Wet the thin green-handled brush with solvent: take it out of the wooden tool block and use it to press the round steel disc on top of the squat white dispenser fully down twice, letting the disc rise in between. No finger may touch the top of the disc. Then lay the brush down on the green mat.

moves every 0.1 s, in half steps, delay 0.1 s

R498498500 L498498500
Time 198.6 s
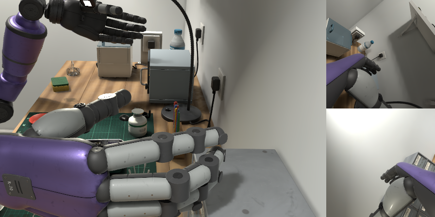C525 R501559362575493566566498425168t526482716i537682718m507683719r478684713l451681680e351646285 L472560564593501462465463414168t526518716i537318718m507317719r478316713l451319680e333653570

Ri499500500m500497500
Ri496500500m500466497r500482502l500496502
R496498500i493500499m501423474r501428488l503461511
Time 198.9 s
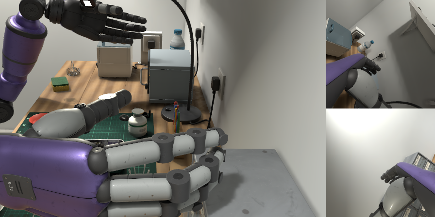C525 R501559362575493566566498425168t526482716i535682718m507671719r478679714l451679681e351646285 L472560564593501462465463414168t526518716i537318718m507317719r478316713l451319680e333652570

Ri492500499m503408433r503398448l510407492 L496498500
Ri494501499m503437427r504418408l513397443
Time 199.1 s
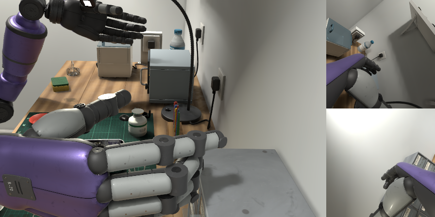C525 R501559362574493566566498425133t526481716i530682718m508600686r479605695l455628690e350646284 L472560564592501462465463414168t526518716i537318718m507317719r478316713l451319680e333653570

Rm503476451r504464428l508438421
Ri499500500m501495482l502486441
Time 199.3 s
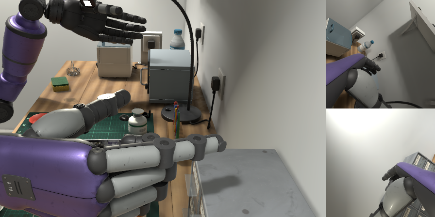C525 R500559362575493566566498425122t526481716i527683717m510577641r482570628l463565630e350646284 L472560564593501462465463414168t526518716i537318718m507317719r478316713l451319680e333653570

Rm501499489l500501479
Rm500500492r500500496l501500496
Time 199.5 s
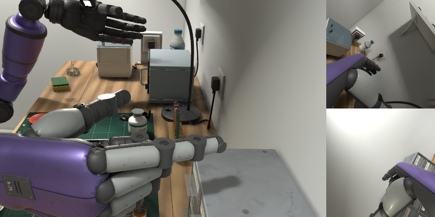C525 R501559362575493566566498425122t526481716i527683717m511576635r483569623l462567609e350646284 L472560564593501462465463414168t526518716i537318718m507317719r478316713l451319680e333653570

Rt500504501i500489502r500502493l501501495
R498496504498498500500t500512501i500481502l500502495
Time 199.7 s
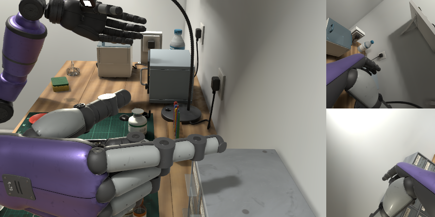C525 R501559362575493566566498425119t526482716i527679718m511576630r483569619l463567607e350646285 L472560564593501462465463414168t526518716i537318718m507317719r478316713l451319680e333653570

R496494510496498500500t500512501i500484501
R493492516494496502500t500513500i500488500
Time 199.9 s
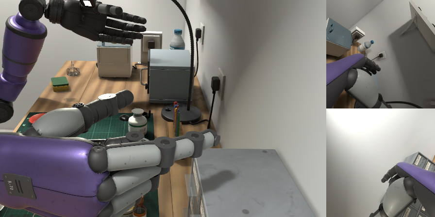C525 R500559363574494567567497426101t527493718i527664719m511576630r483570616l463568604e351645284 L472560564593501462465463414168t526518716i537318718m507317719r478316713l451319680e333653570

R493488524490494504500t500512500i500487500
R493484532486490503500t500513500i500487500
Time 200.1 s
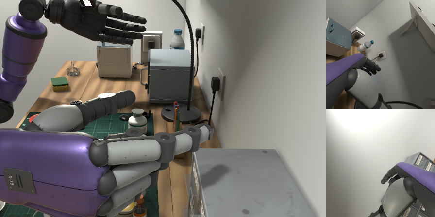C525 R500558367572499569569495428087t527502718i527654719m511576630r483570616l463568604e353643282 L472560564593501462465463414168t526518716i537318718m507317719r478316713l451319680e333653570

R490484540482488505500t500513500i500488500e546450464
R490484546478486507500t500512500i500488500e554440458
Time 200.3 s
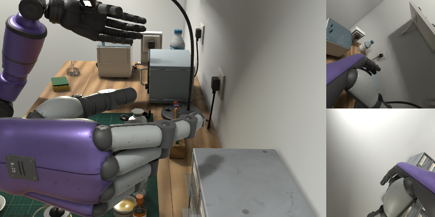C525 R499557372569505572572491431075t527511718i527647719m511576630r483570616l463568604e357639278 L472560564593501462465463414168t526518716i537318718m507317719r478316713l451319680e333653569

R492484552476484507500t500511500i500488500e560432461
R493488560474482507500t500511500i500488500e564426463
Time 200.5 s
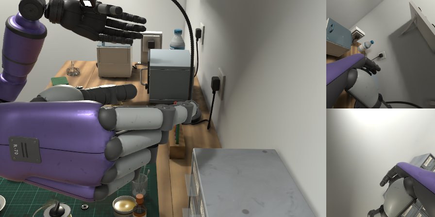C525 R498557376566511574575488435066t527516718i527640719m511576630r483570616l463568604e363632274 L472560564593501462465463414168t526518716i537318718m507317719r478316713l451319680e333653569

R497492562472480509500t500511500i500488500e567424471
R499498562470478509500t500510500i500488500e567424479
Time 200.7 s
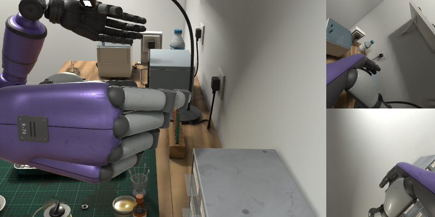C525 R498557386559524577581483443052t527525718i527630719m511576630r483570616l463568604e370624272 L472560564593501462465463414168t526518716i537318718m507317719r478316713l451319680e333653569

R501502562470478509500t500510500i500488500e563426487
R505508560470480509500t499510500i499488500e560430495
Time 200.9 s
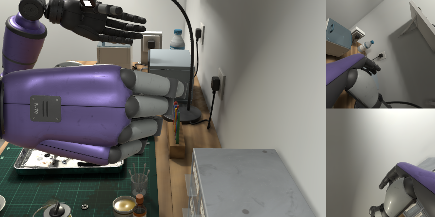C525 R498558391554532578584481449045t527529718i527625719m511576630r483570616l463568604e377617270 L472560564593501462465463414168t526518716i537318718m507317719r478316713l451319680e333653569

R507512560470480509500t499510500i499488500
R509520560470480509500t500511500i500488500
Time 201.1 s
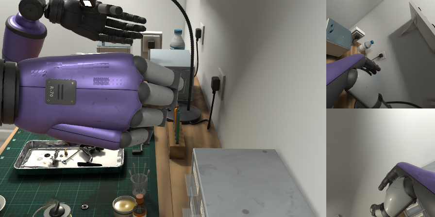C525 R499561398547543577588478458035t526536718i526618720m511576630r483570616l463568604e383609270 L472560564593501462465463414168t526518716i537318718m507317719r478316713l451319680e333652569

R511520561472480509500t501512500i501489500
R511520561472480509500t500513500i500494500
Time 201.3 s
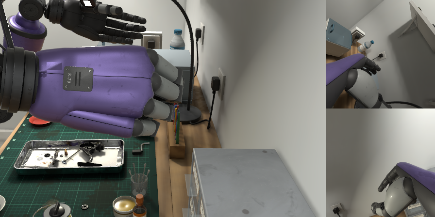C525 R500564405540553575592478467024t526543718i527610720m511576630r483570616l463568604e390603272 L472560564593501462465463414168t526518716i537318718m507317719r478316713l451319680e333653569

R511520561472482507500t500512500i501496500m499500500e558448535
R511520561474482507500t500501499i501496499
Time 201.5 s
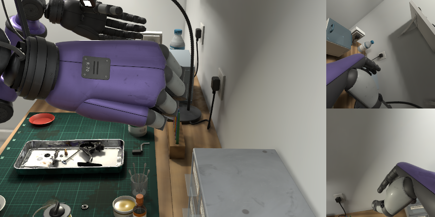C525 R501569413531564570595477479012t526553718i528607720m510576630r483570616l463568604e396597275 L472560564593501462465463414168t526518716i537318718m507317719r478316713l451319680e333653569

R511520559476484507500t501506498i502490497m499500497r500500497l501500497
R511516555476486505500t500503500i500501500m499500500r499500500l501500500
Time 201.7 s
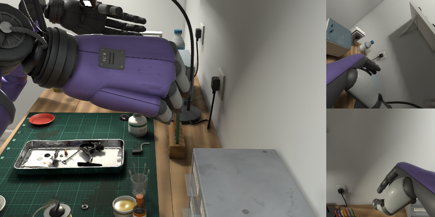C525 R503572419524572565597479487008t527554716i529601718m510576628r483570614l463569603e402592280 L472560564593501462465463414168t526518716i537318718m507317719r478316713l451319680e333653570

R511516555478486505500t500502501r500500501
R510514553480488505500t499501501i499505501
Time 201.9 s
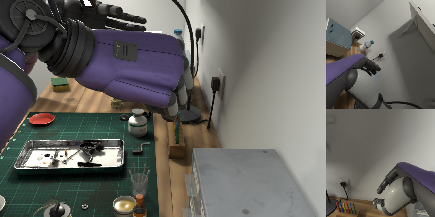C525 R504574424518578560598481495010t526555717i529605719m510576630r483570616l463568604e407587286 L472560564593501462465463414168t526518716i537318718m507317719r478316713l451319680e333653569

R510514549484490503500t500502499i500498499r500500499
R510510545486492501500t501509498i502491498m500500495r500500495l500501496e532472552
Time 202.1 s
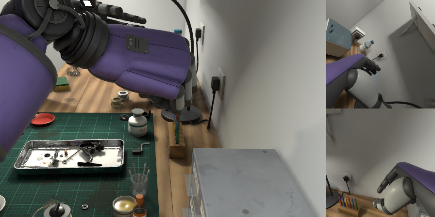C525 R505576428515581557598482499008t526556717i529604719m509576630r483570616l463568604e411583291 L472560564593501462465463414168t526518716i537318718m507317719r478316713l451319680e333653569

R510508543486492501500t500502500i500501500m499500500r500500499l501500500
R510506541488492501500t500504500i501499500m499500498r500501498l501500498
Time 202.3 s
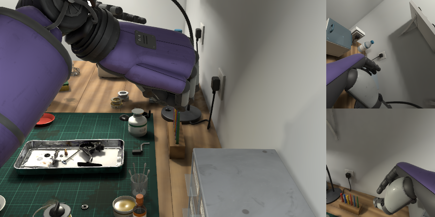C525 R506577434511585551599484505003t527560717i530602718m509576628r483570614l463569603e414579296 L472560564593501462465463414168t526518716i537318718m507317719r478316713l451319680e333652569

R508510538490494502500t499496502i500507502m499500503r500500503l500499502
R508510536490494502500m499500502l500500502
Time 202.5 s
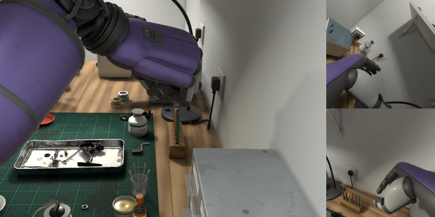C525 R507579436509587548599486508003t527560717i530602719m509577628r483570614l463569602e417577300 L472560564593501462465463414168t526518716i537318718m507317719r478316713l451319680e333653569

R508506538490494502500i500505501
R510506539490494500500i499502500
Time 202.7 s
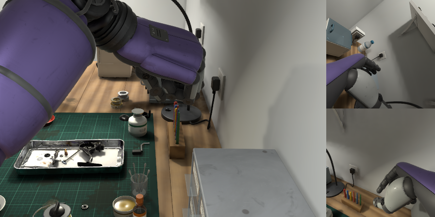C525 R509580441505590544599488512008t526557718i531606719m508577631r483570616l463569604e419574305 L472560564593501462465463414168t526518716i537318718m507317719r478316713l451319680e333653569

R510508539490494500500
R508508536490496502500i500501500
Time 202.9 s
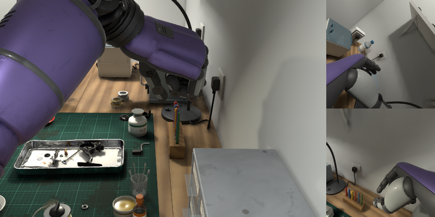C525 R510582445503592540598490515008t526557718i530605719m508577631r483570616l463569604e421571310 L472560564593501462465463414168t526518716i537318718m507317719r478316713l451319680e333653569

R506506534490496500500i501501500m499499499
R505504530492496500500
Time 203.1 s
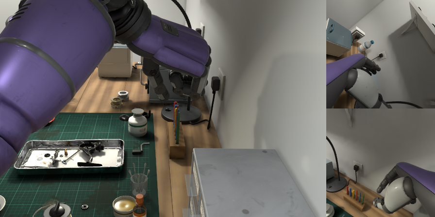C525 R511583448502593537598491517008t526557718i531605719m508577631r483570616l463569604e423569316 L472560564593501462465463414168t526518716i537318718m507317719r478316713l451319680e333653569

R505504524494496500500
R503504520496498498500m499500500
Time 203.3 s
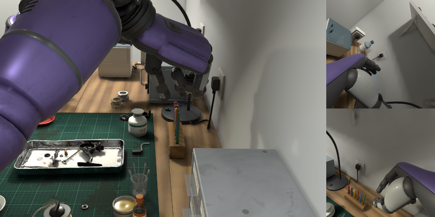C525 R511583450500594534598493520008t526557718i531605719m508577630r483570616l463569604e424567319 L472560564593501462465463414168t526518716i537318718m507317719r478316713l451319680e333653569

R501502516496498498500
R499502512i500502500m499500500
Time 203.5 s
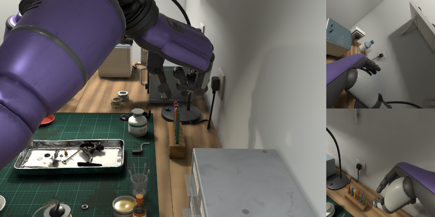C525 R512584452500595532597493521008t526557718i532605719m507577631r483570616l463569604e424566322 L472560564593501462465463414168t526518716i537318718m507317719r478316713l451319680e333653569

R500500506500500500500i501501500m499499499e503496516
Rm498499499
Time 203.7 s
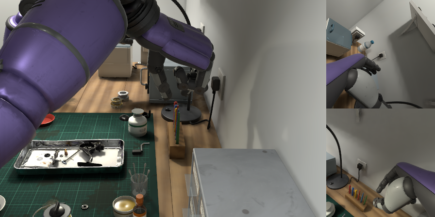C525 R512585453499595531598494521008t526557718i532605719m507577631r483570616l463569604e425565322 L472560564593501462465463414168t526518716i537318718m507317719r478316713l451319680e333653570

R498496500i501502501
hold
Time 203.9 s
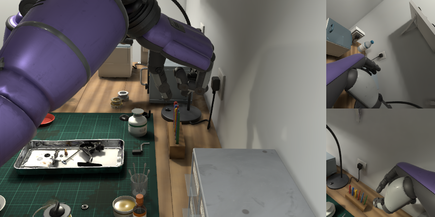C525 R512584453499595532598494521008t526557718i533605719m506577630r483570616l463569604e425565322 L472560564593501462465463414168t526518716i537318718m507317719r478316713l451319680e333653569

R498498500500500498500m498500500
Ri500501500m496497496
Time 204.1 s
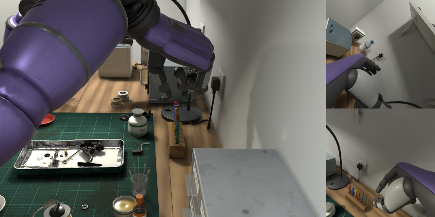C525 R512585453500595532598493521008t526557718i534605720m505577630r483570616l463569604e424565322 L472560564593501462465463414168t526518716i537318718m507317719r478316713l451319680e333653569

Ri499501500m497499494
Ri498502500m498499494
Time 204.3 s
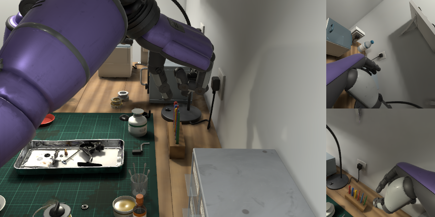C525 R512585453500595532598493521006t526557718i534604719m504575628r483570616l463569604e424565322 L472560564593501462465463414168t526518716i537318718m507317719r478316713l451319680e333653569

Ri497503501m499499494
Ri497503501m499499494
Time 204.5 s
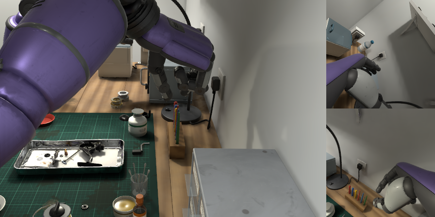C525 R512584453500595532598493521007t526557718i533603719m504576625r483570616l463569604e424565322 L472560564593501462465463414168t526518716i537318718m507317719r478316713l451319680e333653569

Ri497503501m500499494
Rm500499495
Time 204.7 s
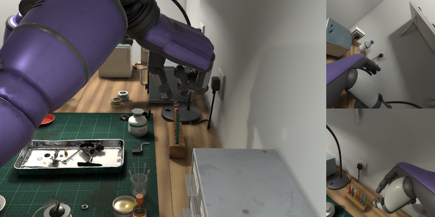C525 R512585453500595532598493521006t526557718i532603720m504576621r483570616l463569604e424565322 L472560564593501462465463414168t526518716i537318718m507317719r478316713l451319680e333653569

Ri497503500m500498496
Rm501498496
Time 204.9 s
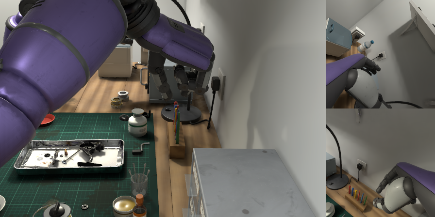C525 R512585453500595532598493521006t526557718i531604720m505575619r483570616l463569604e424565322 L472560564593501462465463414168t526518716i537318718m507317719r478316713l451319680e333653569

Ri498503500m501498496
Rm501498496
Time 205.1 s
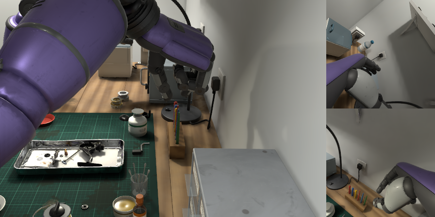C525 R512585453500595532598493521006t526557718i530605719m506574616r483570616l463569604e424565322 L472560564593501462465463414168t526518716i537318718m507317719r478316713l451319680e333653569

Ri498502500m502497496
Rm502498497
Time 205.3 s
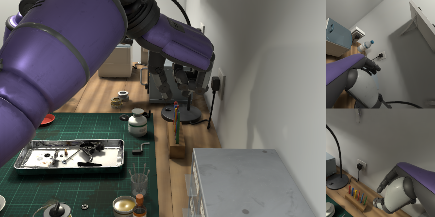C525 R512585453500595532598493521006t526557718i530606720m507572614r483570616l463569604e424565322 L472560564593501462465463414168t526518716i537318718m507317719r478316713l451319680e333653569

Ri499500500m502499498
hold
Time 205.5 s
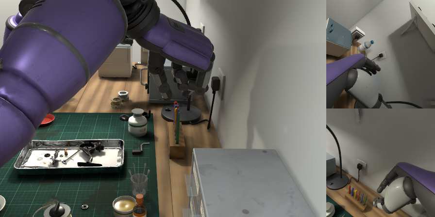C525 R512584453500595532598493521006t526557718i529607719m509571612r483570616l463569604e424565322 L472560564593501462465463414168t526518716i537318718m507317719r478316713l451319680e333653569

R494496500
R494494500
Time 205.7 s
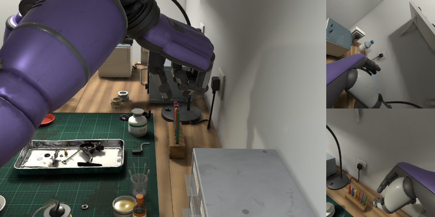C525 R512584453500595532598493521006t526557718i529607720m509571612r483570616l463569604e424565322 L472560564593501462465463414168t526518716i537318718m507317719r478316713l451319680e333653569

hold
hold
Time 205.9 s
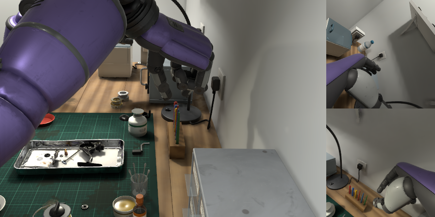C525 R512584453500595532598493521006t526557718i529607720m509571612r483570616l463569604e424565322 L472560564593501462465463414168t526518716i537318718m507317719r478316713l451319680e333653569

hold
R496502504496500500500
